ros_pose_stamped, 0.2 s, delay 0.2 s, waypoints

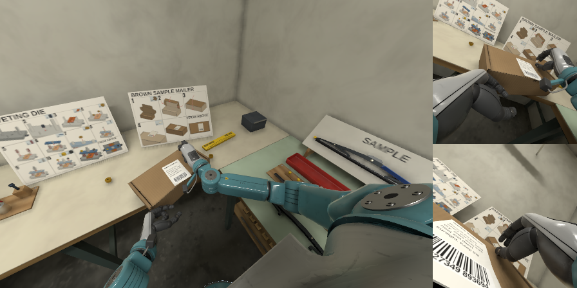R 612 -149 106, 80 4 -60, 60 1 80, 12, tips 16 34 124, 21 61 126, 4 62 125. L 410 -29 44, 24 -87 -44, -93 -34 17, 16, tips 15 -24 124, 15 -68 125, 7 -43 74. Base. Head -31 42. Camera 139 -43 569, 64 -38 -67, -51 -86 0
right_pose: {position: {x: 0.6123, y: -0.1495, z: 0.1058}, orientation: {x: 0.622, y: 0.644, z: 0.326, w: 0.304}}
right_gripper: {position: 0.0123}
right_thumb: {thumb_x: 0.0159, thumb_y: 0.0342, thumb_z: 0.1241}
right_index: {index_x: 0.0213, index_y: 0.0612, index_z: 0.1256}
right_middle: {middle_x: 0.0036, middle_y: 0.0618, middle_z: 0.1254}
left_pose: {position: {x: 0.4101, y: -0.0289, z: 0.0439}, orientation: {x: 0.720, y: -0.449, z: 0.390, w: 0.358}}
left_gripper: {position: 0.0162}
left_thumb: {thumb_x: 0.0149, thumb_y: -0.0245, thumb_z: 0.1243}
left_index: {index_x: 0.0151, index_y: -0.0682, index_z: 0.1254}
left_middle: {middle_x: 0.0066, middle_y: -0.0433, middle_z: 0.0741}
base: {forward: 0.0000, left: 0.0000, turn_left: 0.000}
head: {pan: -0.540, tilt: 0.732}

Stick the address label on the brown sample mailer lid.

right_pose: {position: {x: 0.6117, y: -0.1499, z: 0.0994}, orientation: {x: 0.623, y: 0.647, z: 0.318, w: 0.304}}
right_gripper: {position: 0.0292}
right_thumb: {thumb_x: 0.0129, thumb_y: 0.0163, thumb_z: 0.1260}
right_index: {index_x: 0.0214, index_y: 0.0621, index_z: 0.1257}
right_middle: {middle_x: 0.0036, middle_y: 0.0626, middle_z: 0.1255}
left_pose: {position: {x: 0.4597, y: 0.0121, z: 0.0487}, orientation: {x: 0.722, y: -0.448, z: 0.388, w: 0.357}}
left_gripper: {position: 0.0174}
left_thumb: {thumb_x: 0.0151, thumb_y: -0.0238, thumb_z: 0.1242}
left_index: {index_x: 0.0150, index_y: -0.0699, index_z: 0.1257}
left_middle: {middle_x: 0.0066, middle_y: -0.0433, middle_z: 0.0742}
base: {forward: 0.0001, left: 0.0000, turn_left: 0.000}
